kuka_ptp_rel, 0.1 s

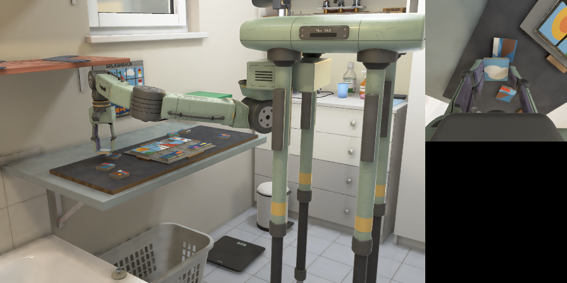R joints -54 100 86 84 -99 -95 34, 791 109 70, 1 0 -100, -91 -41 -1, 46. Torso joints 618. Base. Camera -276 1239 490, 46 -85 -26, -88 -47 -2

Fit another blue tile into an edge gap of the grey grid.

PTP_REL {A1 0.96, A2 0.05, A3 -0.28, A4 2.04, A5 -0.27, A6 -0.12, A7 6.40}
GRIP(38.8)
